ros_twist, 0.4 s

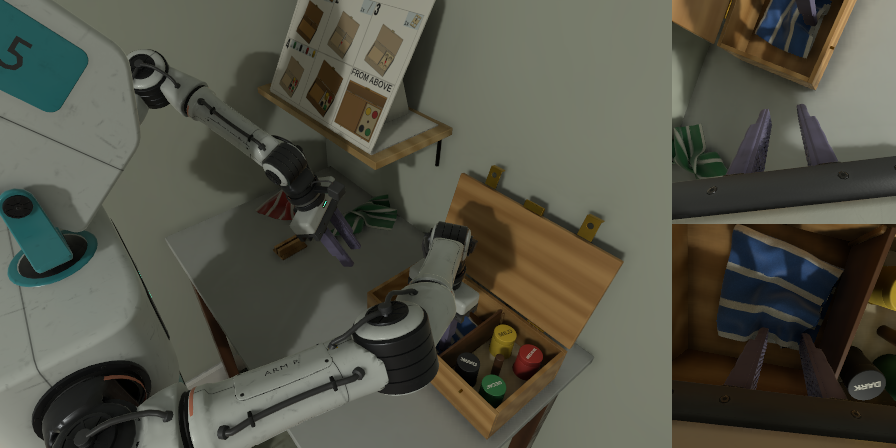R 596 -177 42, -2 0 -100, 7 -100 0, 42. L 535 27 160, 37 -21 -91, -82 -53 -21, 35. Base. Camera 143 -538 818, 41 65 -64, 82 -58 -5

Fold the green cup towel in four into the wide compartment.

right_twist: {linear: {x: 0.021, y: 0.002, z: 0.066}, angular: {x: 0.00, y: 0.00, z: 0.00}}
right_gripper: {position: 0.042}
left_twist: {linear: {x: 0.000, y: 0.000, z: 0.000}, angular: {x: 0.00, y: 0.00, z: 0.00}}
left_gripper: {position: 0.035}
cmd_vel: {linear: {x: 0.000, y: 0.000}, angular: {z: 0.000}}
